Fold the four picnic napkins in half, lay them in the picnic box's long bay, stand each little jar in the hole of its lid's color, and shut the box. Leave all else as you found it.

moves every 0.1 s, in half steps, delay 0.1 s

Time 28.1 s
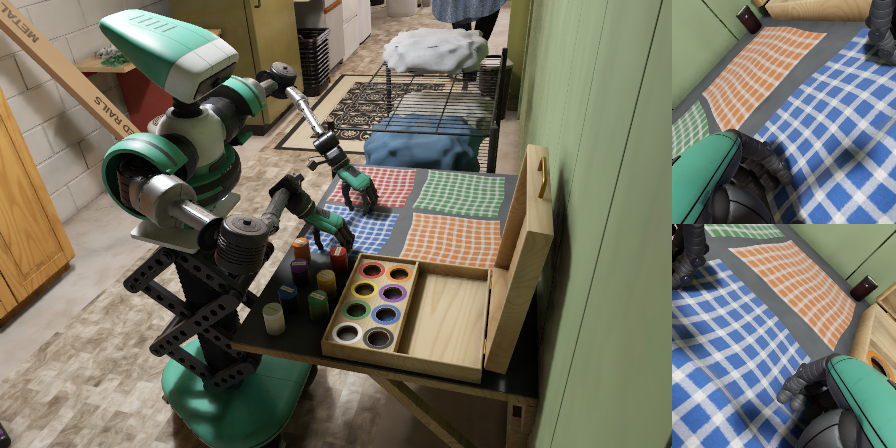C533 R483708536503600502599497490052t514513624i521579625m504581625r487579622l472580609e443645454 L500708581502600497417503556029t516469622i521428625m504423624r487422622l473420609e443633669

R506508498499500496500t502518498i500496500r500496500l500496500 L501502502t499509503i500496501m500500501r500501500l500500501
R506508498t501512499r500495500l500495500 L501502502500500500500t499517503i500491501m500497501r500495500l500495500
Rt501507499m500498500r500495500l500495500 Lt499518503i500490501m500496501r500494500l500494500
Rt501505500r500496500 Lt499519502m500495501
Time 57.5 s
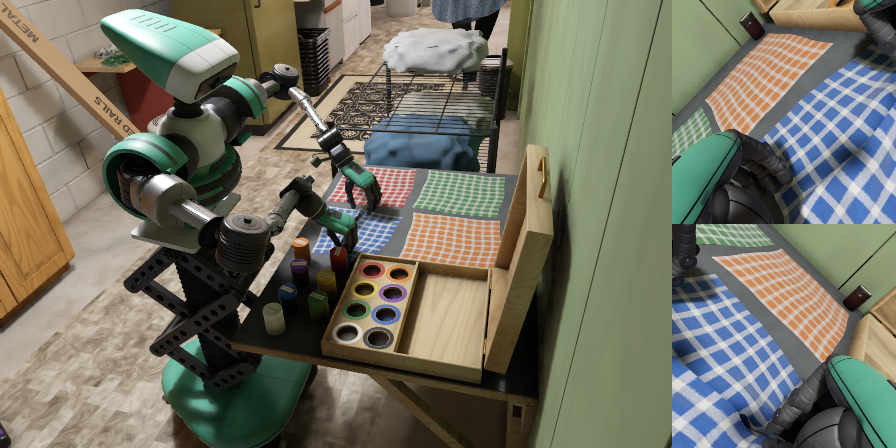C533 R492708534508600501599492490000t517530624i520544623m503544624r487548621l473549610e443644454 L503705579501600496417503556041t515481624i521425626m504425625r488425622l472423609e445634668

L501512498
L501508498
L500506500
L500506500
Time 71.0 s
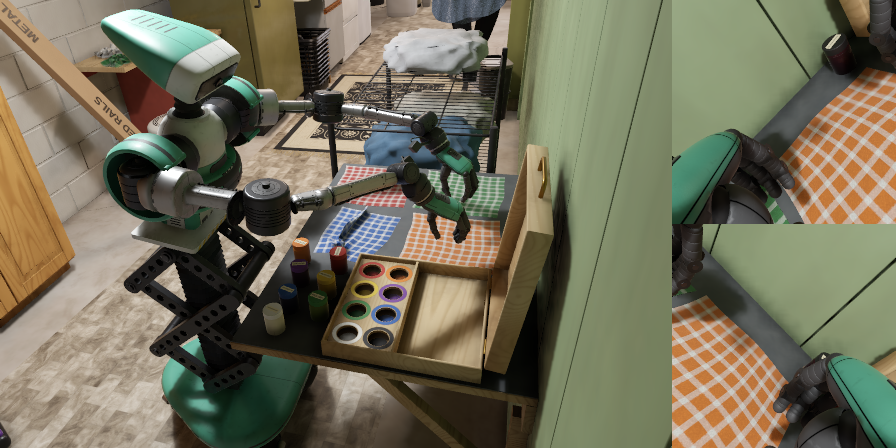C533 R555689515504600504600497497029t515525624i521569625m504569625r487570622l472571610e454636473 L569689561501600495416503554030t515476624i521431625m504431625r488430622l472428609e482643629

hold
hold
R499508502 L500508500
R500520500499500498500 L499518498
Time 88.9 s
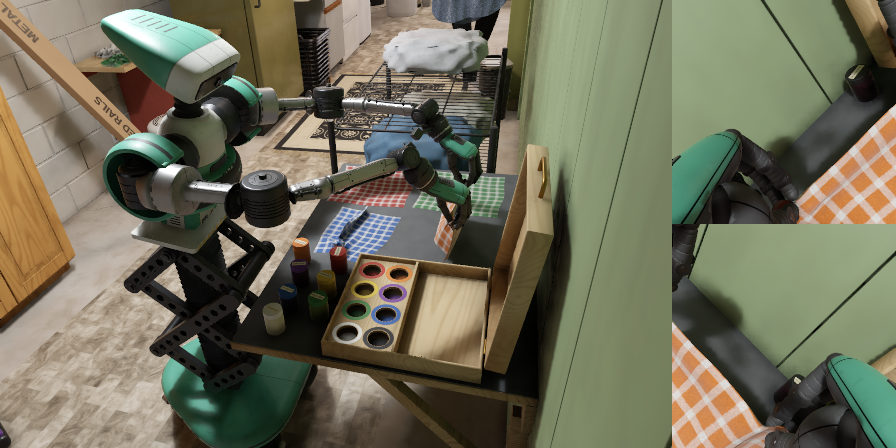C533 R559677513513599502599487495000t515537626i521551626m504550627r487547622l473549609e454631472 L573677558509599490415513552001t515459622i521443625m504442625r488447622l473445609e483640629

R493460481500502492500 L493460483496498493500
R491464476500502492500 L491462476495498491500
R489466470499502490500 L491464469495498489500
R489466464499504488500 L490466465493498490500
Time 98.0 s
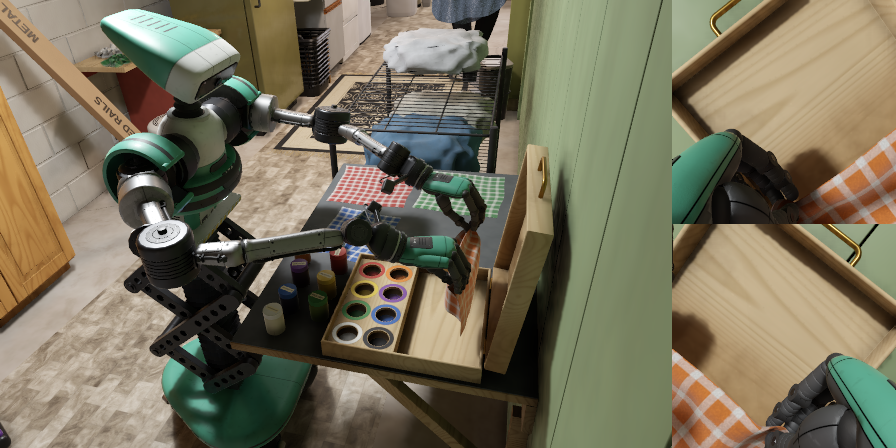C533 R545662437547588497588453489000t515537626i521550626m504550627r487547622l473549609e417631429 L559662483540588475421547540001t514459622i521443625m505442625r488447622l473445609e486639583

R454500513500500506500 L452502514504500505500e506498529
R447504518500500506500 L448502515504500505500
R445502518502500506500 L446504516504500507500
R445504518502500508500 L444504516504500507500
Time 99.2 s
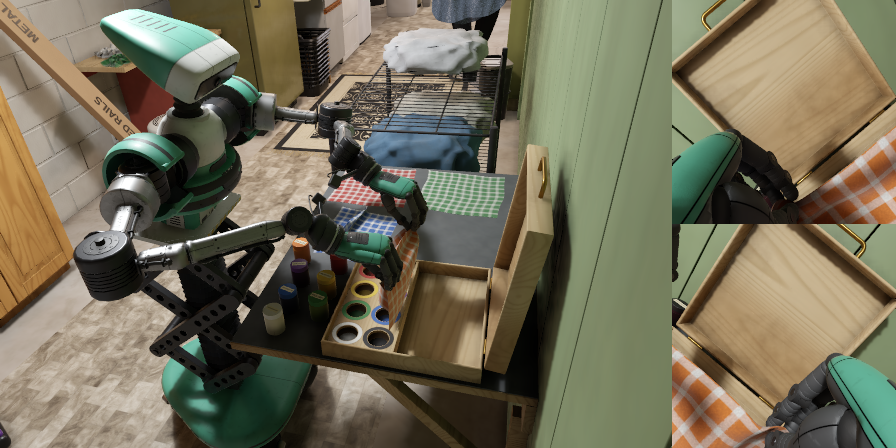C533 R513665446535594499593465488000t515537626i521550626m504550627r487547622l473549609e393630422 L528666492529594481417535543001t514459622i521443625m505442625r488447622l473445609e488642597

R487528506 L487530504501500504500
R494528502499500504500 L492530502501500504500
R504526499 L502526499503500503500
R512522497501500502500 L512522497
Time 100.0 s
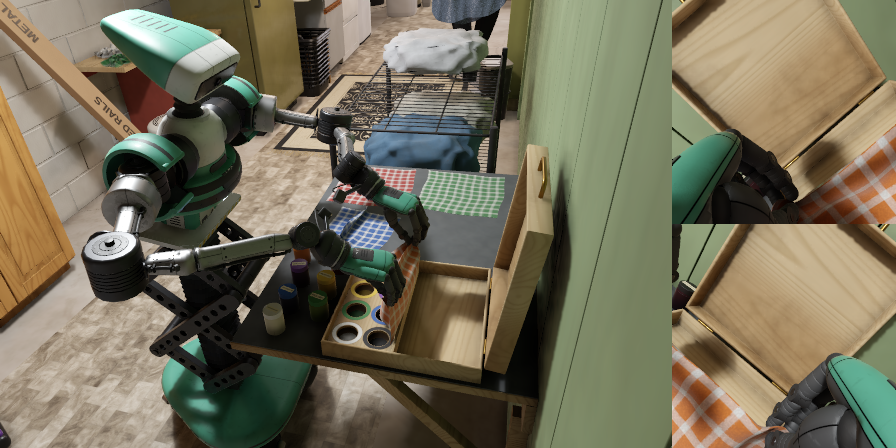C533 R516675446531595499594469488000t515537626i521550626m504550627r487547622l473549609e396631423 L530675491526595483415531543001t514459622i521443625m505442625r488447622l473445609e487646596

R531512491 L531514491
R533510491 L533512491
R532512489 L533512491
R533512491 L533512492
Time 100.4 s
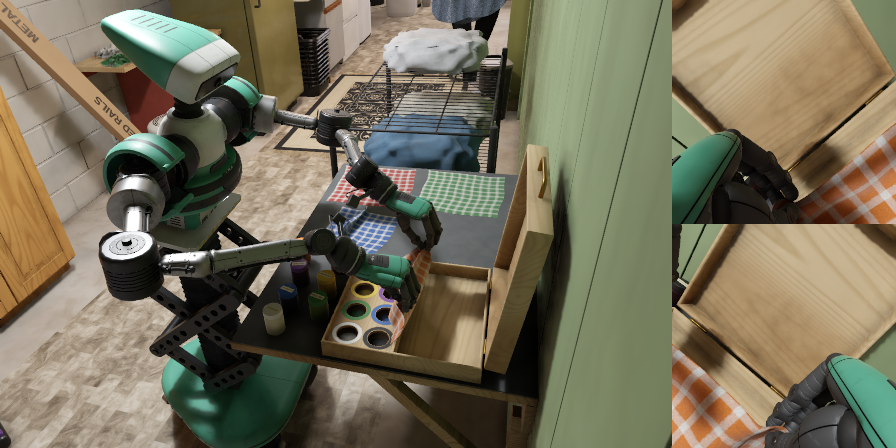C533 R523678444531595500594469488000t515537626i521550626m504550627r487547622l473549609e402632424 L537678489526595483415531543001t514459622i521443625m505442625r488447622l473445609e487646593

R533512491 L531512491
R532512489 L533512491
R530512489 L533512491
R531512491 L531512493
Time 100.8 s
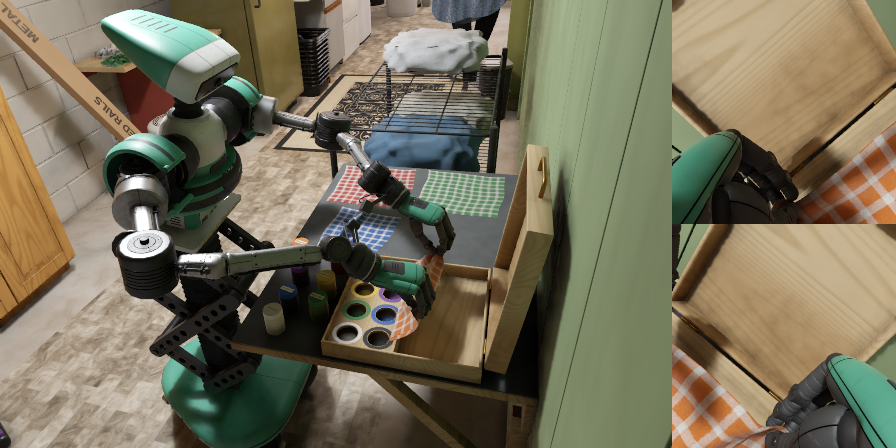C533 R530681442531595500594469488000t515537626i521550626m504550627r487547622l473549609e408633426 L544681487526595483415531543001t514459622i521443625m505442625r488447622l473445609e486646589

R531514491 L531514491
R531514491 L531514491
R529514492 L529512492
R527514492 L527512494e494494481
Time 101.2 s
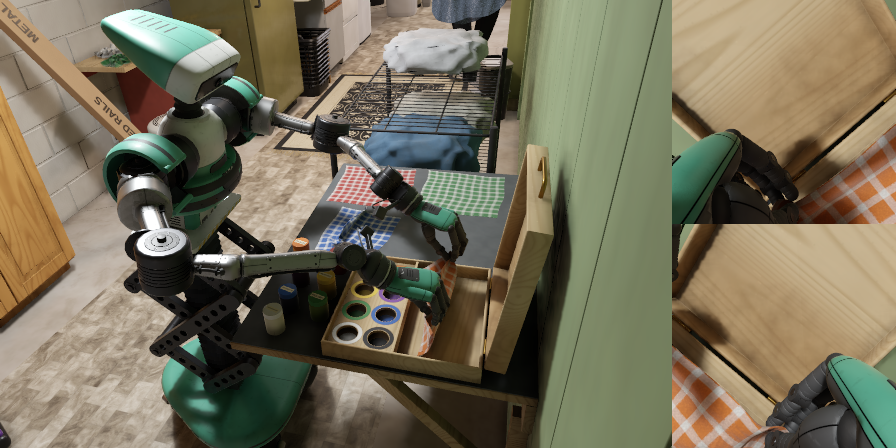C533 R536684440531595500594469488000t515537626i521550626m504550627r487547622l473549609e414634428 L551684485526595483415531543001t514459622i521443625m505442625r488447622l473445609e485647584

R526514490 L525514493
R524514491 L526514495
R523514493 L523514493
R523514493 L523514493
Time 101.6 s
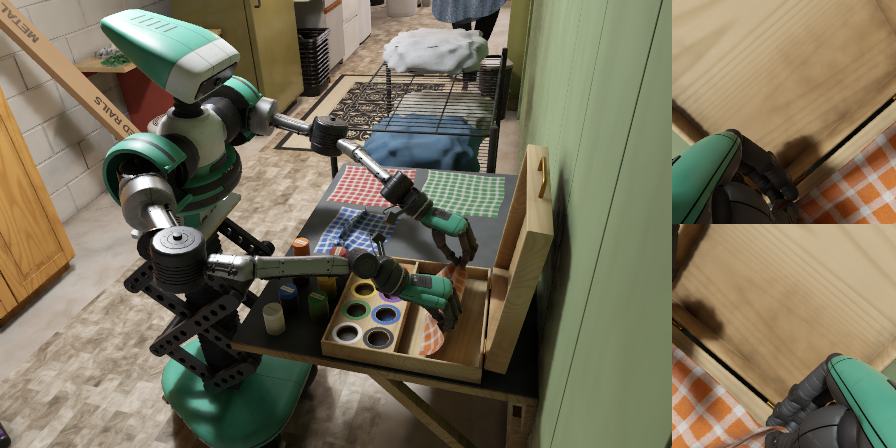C533 R542687438531595500594469488000t515537626i521550626m504550627r487547622l473549609e420635431 L556687483526595483415531543001t514459622i521443625m505442625r488447622l473445609e483646579

R523514493 L521514494
R521516494 L521514494
R519516494 L519514494
R517516495 L517514495
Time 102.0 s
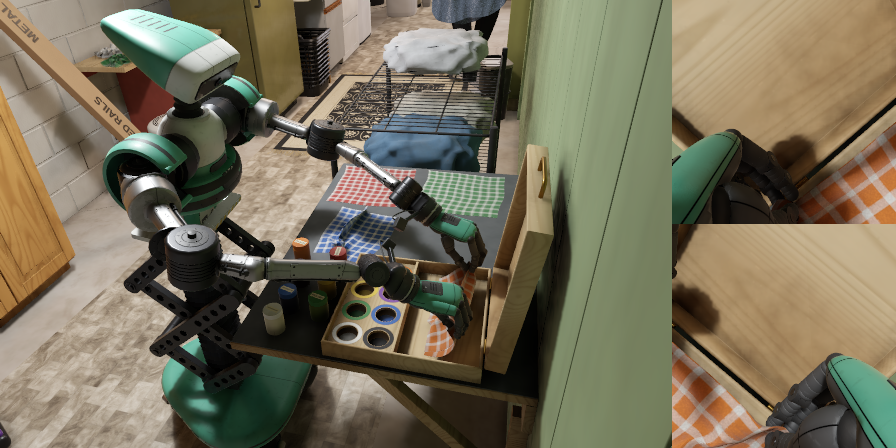C533 R547691437531595500594469488000t515537626i521550626m504550627r487547622l473549609e425637434 L561691482526595483415531543001t514459622i521443625m505442625r488447622l473445609e481646573

R515514496 L515516496e488492472
R513514494 L513516496e487490470
R512514497 L514512498e485494469
R512512497 L512510499e481498470
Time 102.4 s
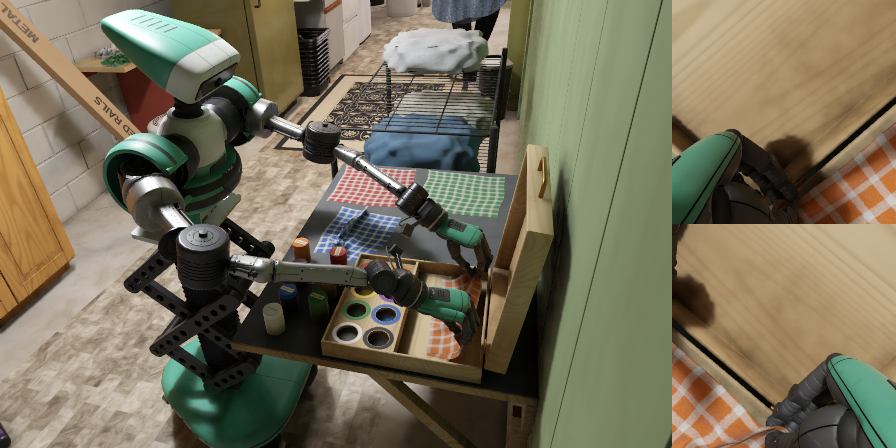C533 R550694436531595500594469488000t515537626i521550626m504550627r487547622l473549609e428639437 L564694481526595483415531544001t514459622i521443625m505442625r488447622l473445609e479645567

R508508498 L508506498e482498474
R506504498 L504504499e489498482
Le493500492
R500500500 L500500500499500498500
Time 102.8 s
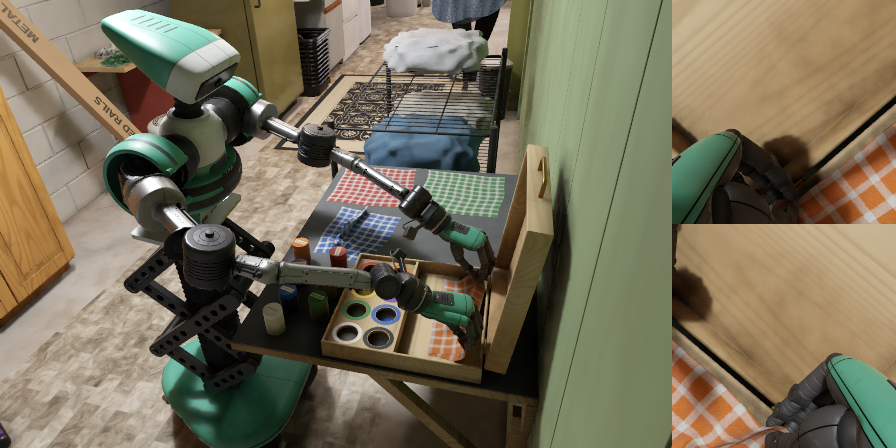C533 R551696435531595500594469488000t515537626i521550626m504550627r487547622l473549609e431640439 L566696481526595483415531544001t514459622i521443625m505442625r488447622l473445609e475644562

hold
hold
hold
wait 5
R494494502 L496494501
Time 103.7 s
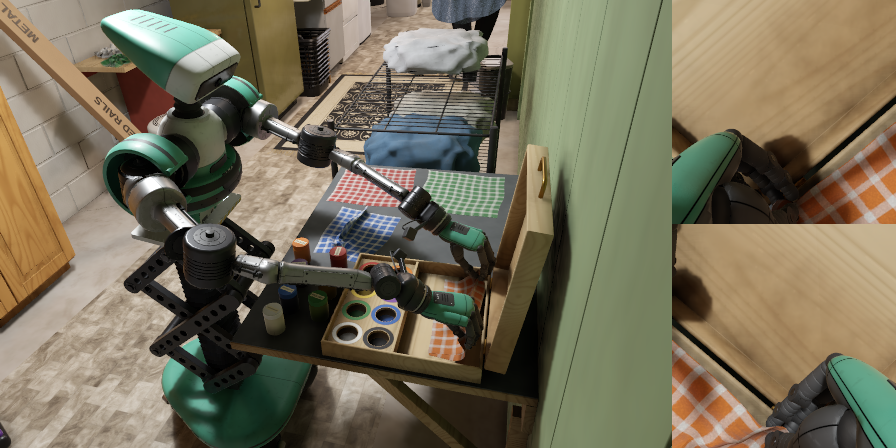C533 R551696435531595500594469488000t515537626i521550626m504550627r487547622l473549609e431640439 L566696481526595483416531543001t514459622i521443625m505442625r488447622l473445609e475645562

R490486503 L490488503
R482476503 L483478505
R475468507 L474470505
R469464509 L471464506e527486550
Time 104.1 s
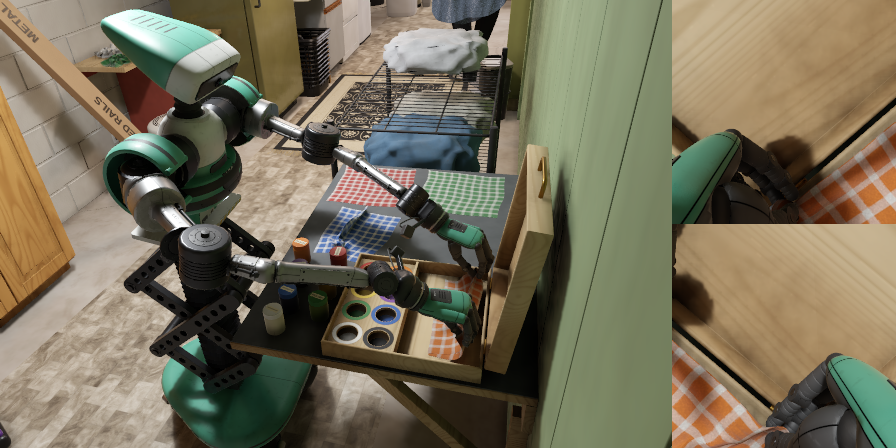C533 R550693436531595499594469488000t515537626i521550626m504550627r487547622l473549609e428639437 L564694481527595483416532543001t514459622i521443625m505442625r488447622l473445609e479645567

R469462509 L469462509501500502500e524484545
R469460507 L467460509e518486541
R469460509 L467460508e514488535
R469460509 L471458506e511486530
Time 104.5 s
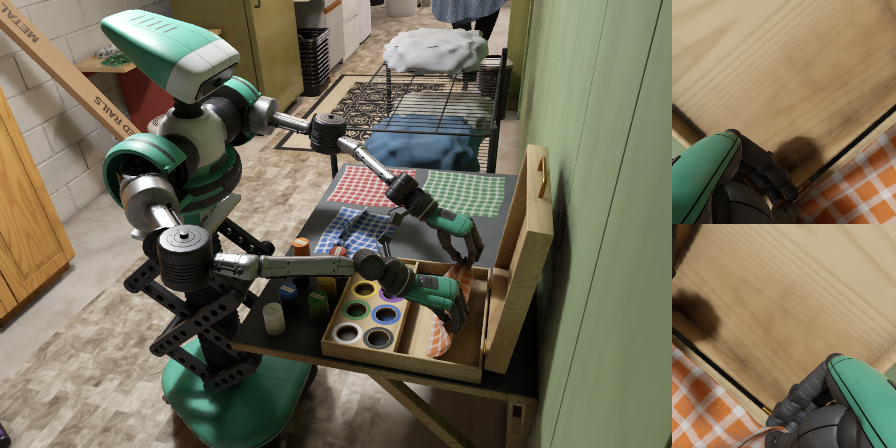C533 R543686437532595499594468487000t515537626i521550626m504550627r487547622l473549609e421635432 L557686483527595483415531543001t514459622i521443625m505442625r488447622l473445609e484643577

R469460509 L471460508e512486526
R471458506 L473458508e509484524
R475456507 L475458507e508484521
R476456509 L474456505e507482517
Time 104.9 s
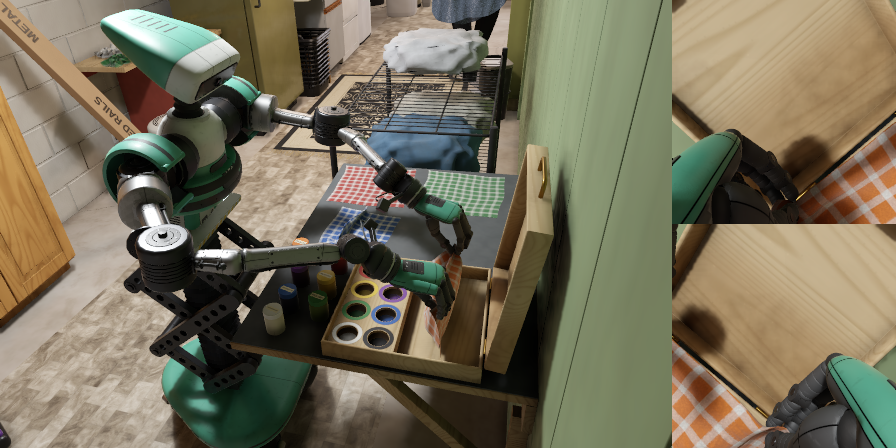C533 R537677439532595499594468487000t515537626i521550626m504550627r487547622l473549609e415632428 L551677484527595483415532543001t514459622i521443625m505442625r488447622l473445609e486640584

R476458509 L475458507
R471462508 L471462508
R467470509 L467470509
R462480511 L461480509
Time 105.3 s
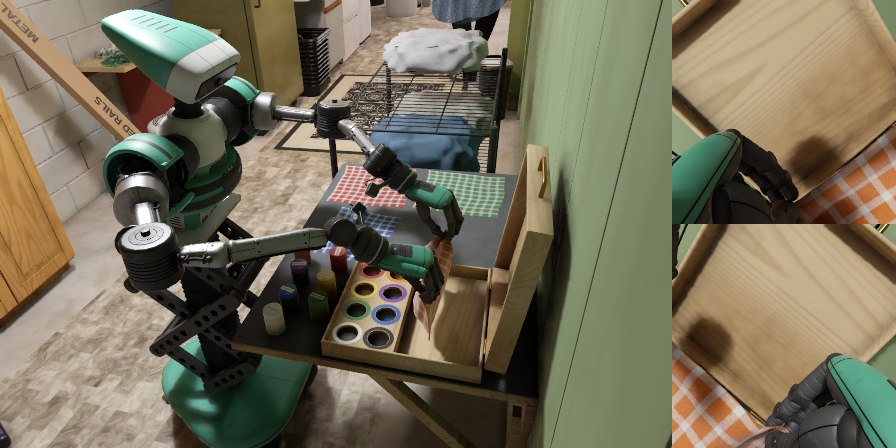C533 R532668440532595499594468487000t515537626i521550626m504550627r487547622l473549609e410629426 L546669486527595483416532543001t514459622i521443625m505442625r488447622l473445609e487636588

R458490512 L458490512
R454496515 L454496513
R453500516 L452500514
R452502514 L452502514e502498522
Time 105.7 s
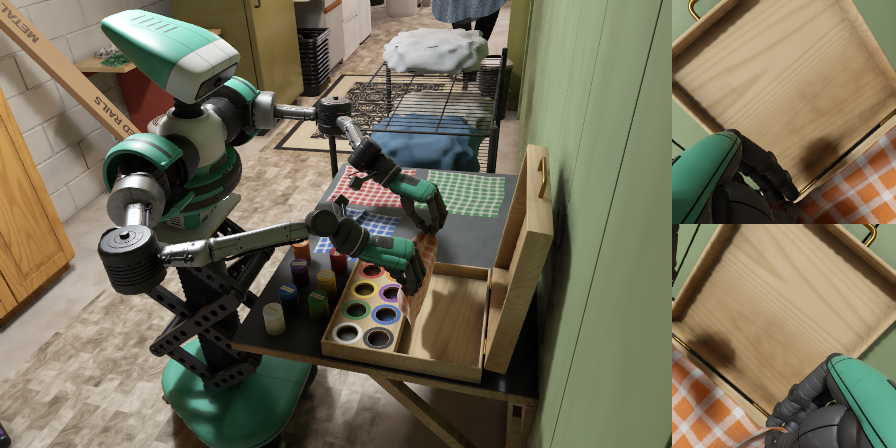C533 R523666443532595499594468487000t515537626i521550626m504550627r487547622l473549609e402629424 L537666488527595483416532543001t514459622i521443625m505442625r488447622l473445609e488636592

R456504513 L456506513i500503499
R464512513 L465510510
R474520510 L473520508501500502500
R483526507 L483526505
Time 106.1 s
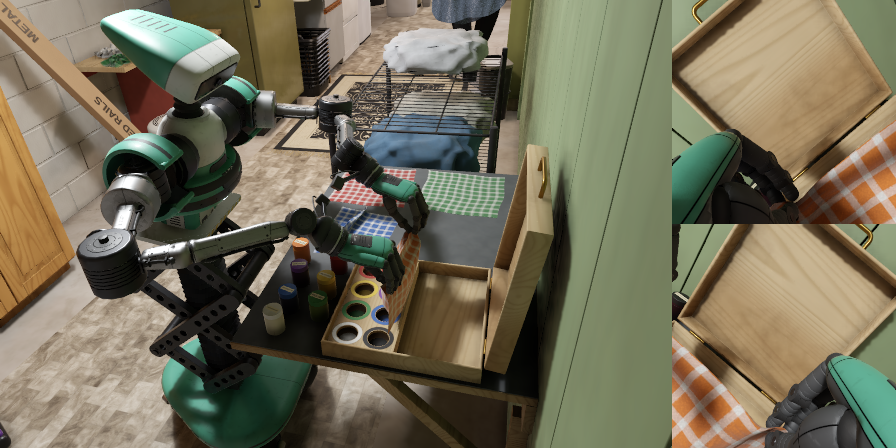C533 R514667445532595499594468487000t515537626i521550626m504550627r487547622l473549609e394629422 L528667491527595483416532543000t514458622i521443625m505442625r488447622l473445609e488637596

R492530502 L492530502
R500530500 L500530500
R510524497 L508524498
R517518495 L517518495
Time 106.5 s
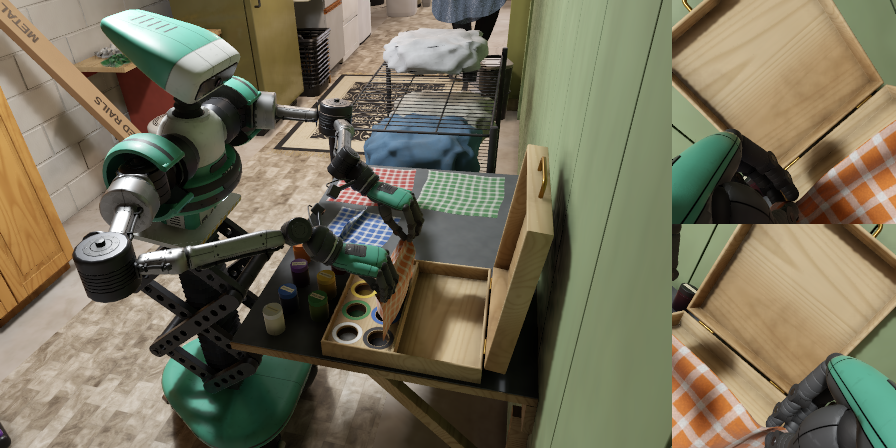C533 R512673446532595499594468488000t515537626i521550626m504550627r487547622l473549609e392631422 L526673492526595483415531543000t514458622i521443625m505442625r488447622l473445609e488640597

R525512493e524496503 L525514493
R527510492 L529512492
R529510492 L529510494
R527512492 L527510494
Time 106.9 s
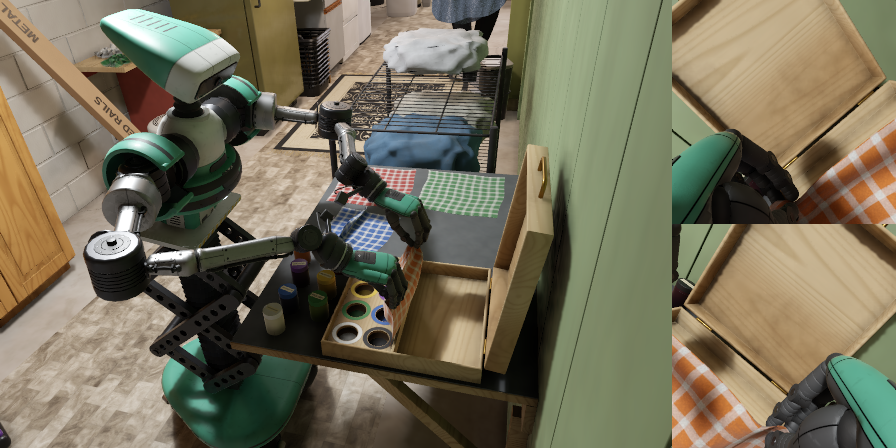C533 R517676445532595499594469488000t515537626i521550626m504550627r487547622l473549609e397630423 L531676490526595483415531543000t514458622i521443625m505442625r488447622l473445609e487641595

R524510491 L525508493
R523510493 L525510493
R523510493 L523510493e501496489
R525510493 L523510493
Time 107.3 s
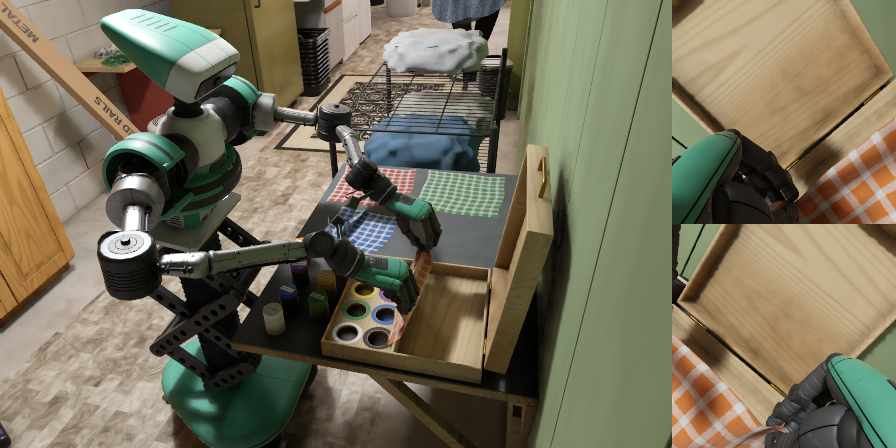C533 R522679443531595499594469488000t515537626i521550626m504550627r487547622l473549609e402631424 L536679488526595483415531543000t514458622i521443625m505442625r488447622l473445609e487642593

R524510491 L523510493
R523510493 L523510493
R521512494 L522510496
R521514494 L522512496
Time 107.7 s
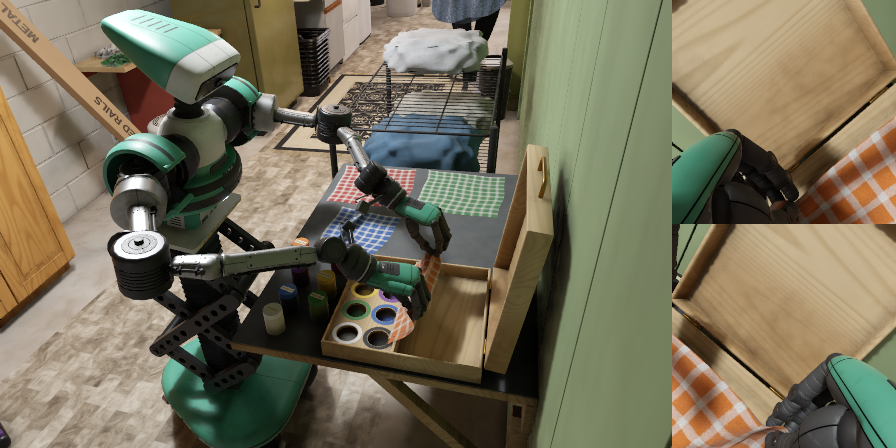C533 R527681442531595499594469488000t515537626i521550626m504550627r487547622l473549609e407633425 L541681487526595483415531543000t514458622i521443625m505442625r488447622l473445609e487642590

R519514494 L521516494
R519516494 L519518494
R519518493 L517518495
R517518495 L517518495
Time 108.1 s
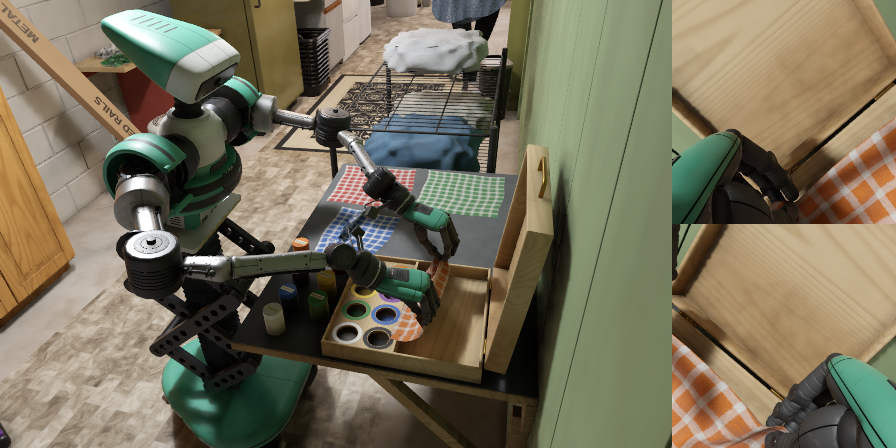C533 R532684440531595499594469488000t515537626i521550626m504550627r487547622l473549609e411634427 L546685486526595483415531543000t514458622i521443625m505442625r488447622l473445609e486643587

R517518495 L517518495
R519518494 L517518495
R519518494 L519516494
R519516494 L520516496
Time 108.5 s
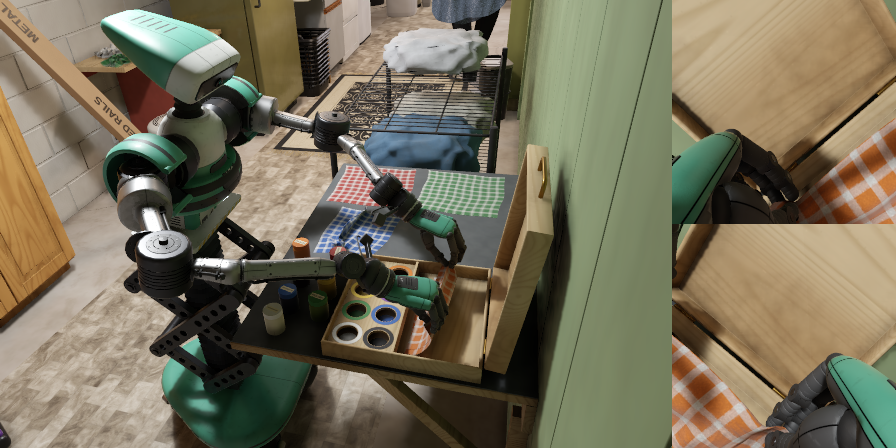C533 R536689439531595499594469488000t515537626i521550626m504550627r487547622l473549609e415635428 L550689484526595483415531543000t514458622i521443625m505442625r488447622l473445609e485645584

R519516493 L519516494
R519516494 L520518496
R519516494 L517516495
R519518494 L519516494
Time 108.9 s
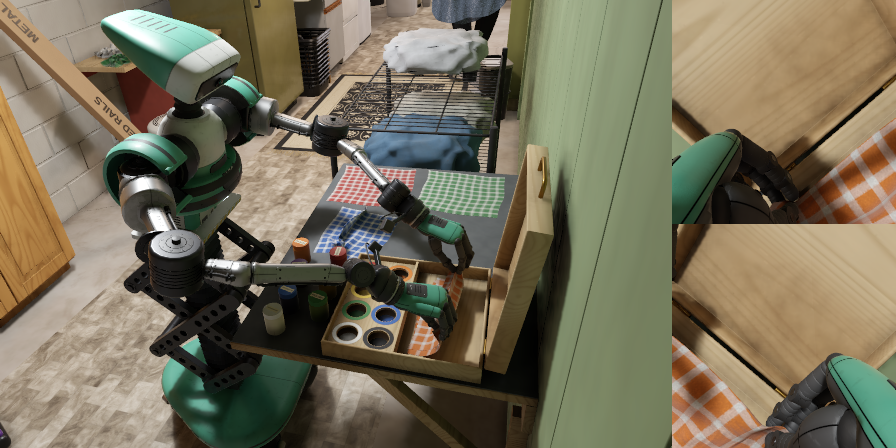C533 R540692438531595500594469488000t515537626i521550626m504550627r487547622l473549609e419637431 L554693483526595483415531543000t514458622i521443625m505442625r488447622l473445609e484646580

R519516494 L519516494
R519518493e523500514 L519518494
R519516493 L519516494
R517514495 L519514494499500498500
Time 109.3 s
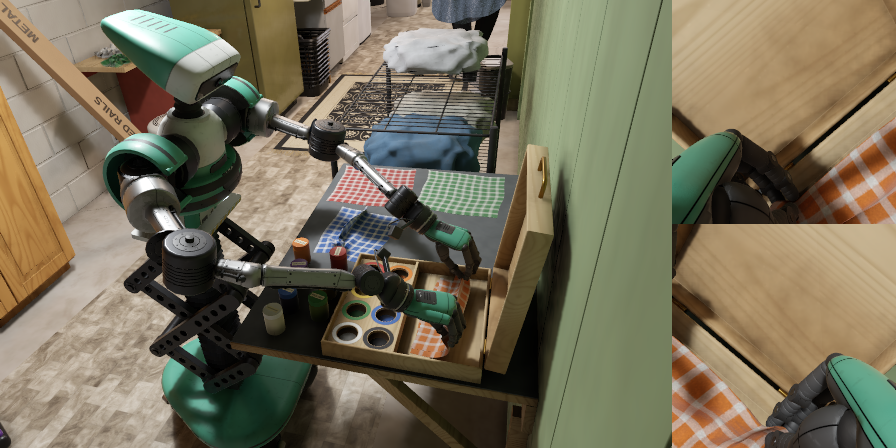C533 R544696437531595500594469488000t515537626i521550626m504550627r487547622l473549609e424638434 L558697482525595483415530543000t514458622i521443625m505442625r488447622l473445609e481647574

R515514496 L518514497
R513510496 L512510497
R509508495 L508506498
hold
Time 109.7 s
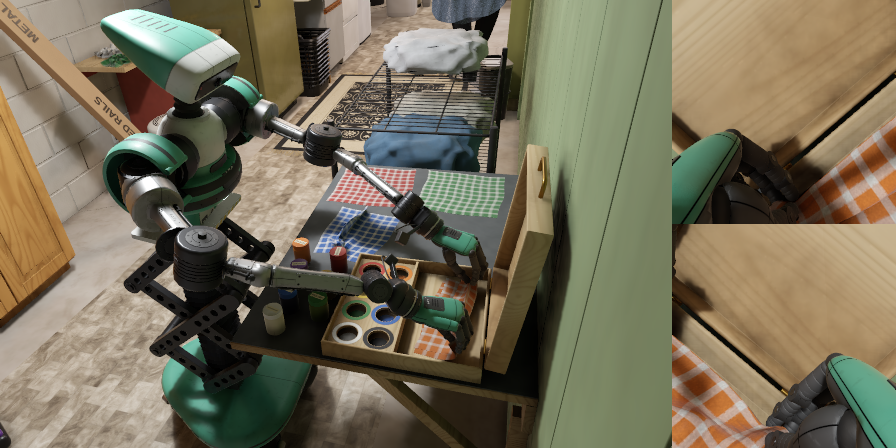C533 R547699436531595500594469488000t515537626i521550626m504550627r487547622l473549609e427639436 L562700481526595483415531543000t514458622i521443625m505442625r488447622l473445609e478647568

hold
hold
hold
hold
L502500499
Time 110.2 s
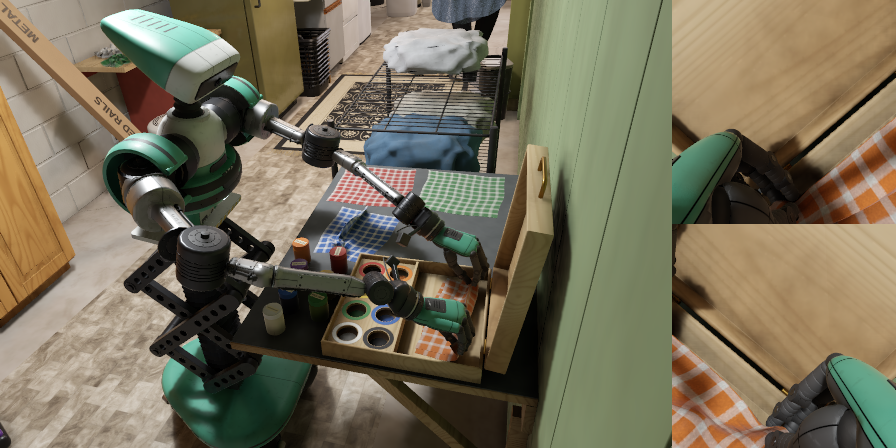C533 R548700435531595499594469488000t515537626i521550626m504550627r487547622l473549609e428639437 L562700481526595483415531543000t514458622i521443625m505442625r488447622l473445609e478647567

R502500499499500498500 L506498498499500498500
R503502497 L507498496
R505504496499500498500 L508498493499500496500
R505504496499500496500 L510498493499500496500
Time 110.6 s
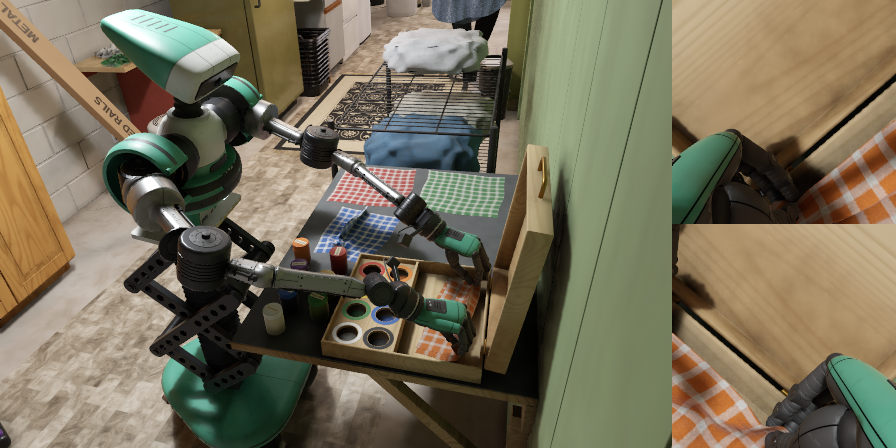C533 R548700435532595499594468488000t515537626i521550626m504550627r487547622l473549609e428640437 L563700480527595482416532543000t514458622i521443625m505442625r488447622l473445609e477647565

R503504497 L510496493499500496500
R503502497499500496500 L507496496e468488453
R501502498 L504498499499500498500e463488452
L500500500499500498500e474492468
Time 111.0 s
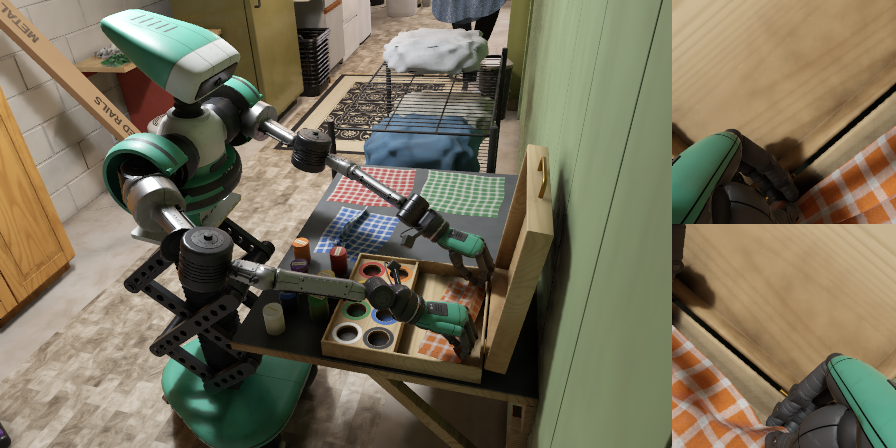C533 R549701434535594499593465488000t515537626i521550626m504550627r487547622l473549609e429641438 L565700479528594482416534543000t514458622i521443625m505442625r488447622l473445609e472646557

R500500500
L501498502
hold
L500498500
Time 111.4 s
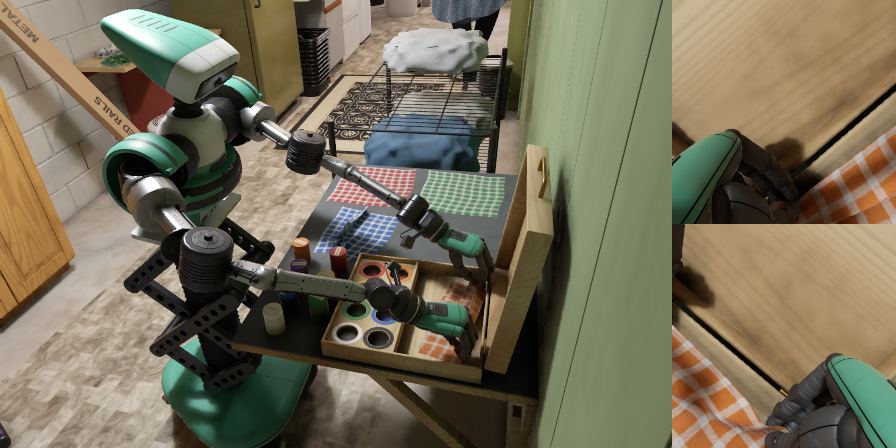C533 R550701434535594499593465488000t515537626i521550626m504550627r487547622l473549609e429641438 L565700479529594482417534543000t514458622i521443625m505442625r488447622l473445609e469645553

hold
hold
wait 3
Rt501514495i499492497r500501500 L500498500
R500498500t500510497i499496499m500498498r500503500l499503500 Le510504512
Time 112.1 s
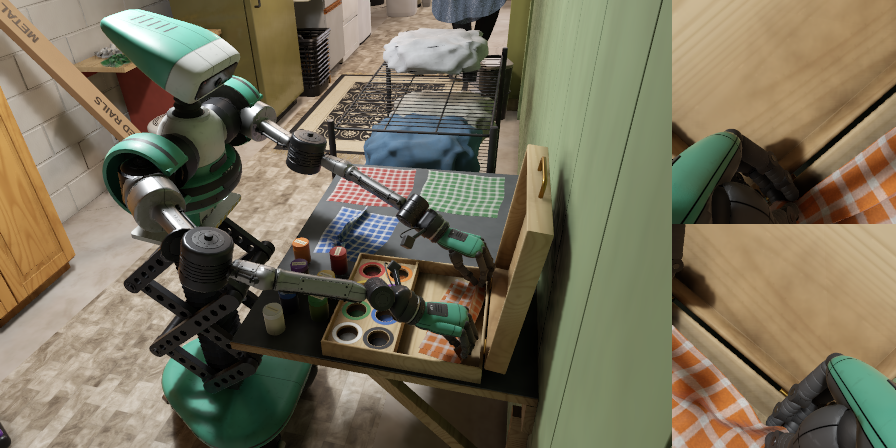C533 R550701434535594499593465488000t515537626i521550626m504550627r487547622l473549609e429641438 L565700479529594481417534543000t514458622i521443625m505442625r488447622l473445609e469645553

R502498499t500501499i500505500m500507499r500510500l499507500 L501496498499500498500t501499500i500502500r500499500l500498500e519506524
R502496499499500498500t500504499i500502500m500503499r500506500l500506500 L500496500t501505501i500498500m500498500r500494500l500494500e527506534
R502496501t500498498i500509499m501508499r501507500l500507500 L498498501t501509502i500496501m499497501r500492500l500494500
R502494499t500500499i500505499m500502500r500502500l500504500 L496496501498500501500i500495501l500494500
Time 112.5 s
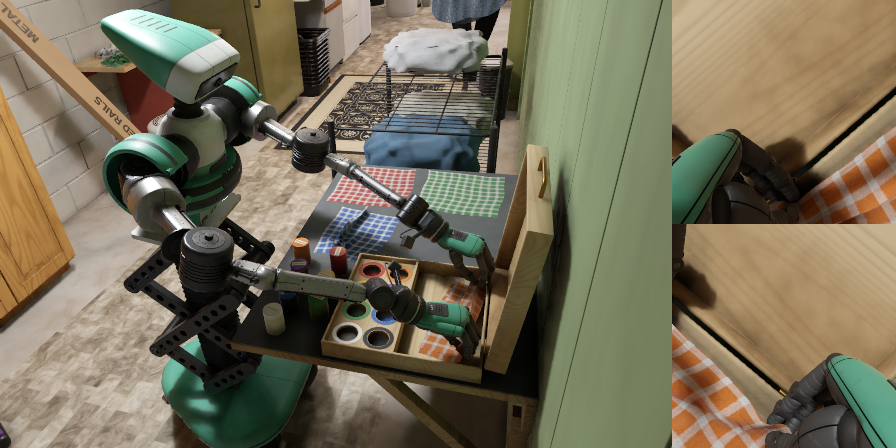C533 R550701434535594498593465488001t515538625i521553626m504554625r487554622l472555609e429641438 L566699479530594482417535543001t515459623i521444625m505442624r488445622l473443609e472646558

R502494499t500494499i499508499m500507500r500507500l500506500 L496494499t500507501i500495501m500496501r500495500l500494500
R500488500501500498500t500493500i500506500m500506500r500508500l500507500 L497490503i500497500m500497500r500497500
R499478502l500507500 L496482501
R498470501500500500500l500504500 L495476504
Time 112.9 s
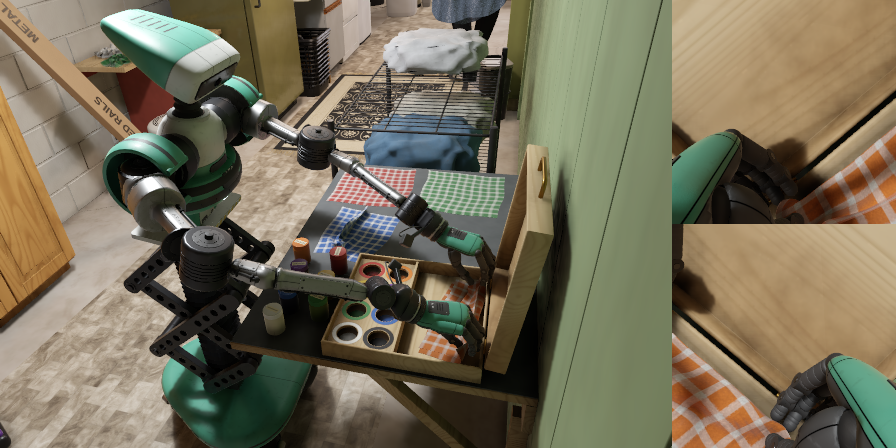C533 R550700434536593499593464488012t515534624i521562625m504561625r487560622l472562609e429640438 L565698479530593481417535543016t515469624i521438626m504438626r488437622l472435609e475645562

R496466501499500502500 L494470502
R494464502 L494470502
R492464502501500502500 L490468503501500502500
R490462507501500504500 L487468506501500504500
